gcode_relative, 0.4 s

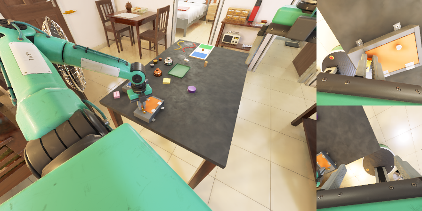R 530 71 382, 0 0 -100, 0 -100 0, 110. L 365 459 49, 1 0 -100, 95 -30 1, 12. Camera 109 61 554, 47 50 -73, 73 -69 0

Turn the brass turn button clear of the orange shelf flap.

T1 G91 G1 X-0.1 Y0.1 Z0.0
T2 G91 G1 X-12.9 Y0.3 Z-0.1 A0.0 B0.1 C27.0 S6.9
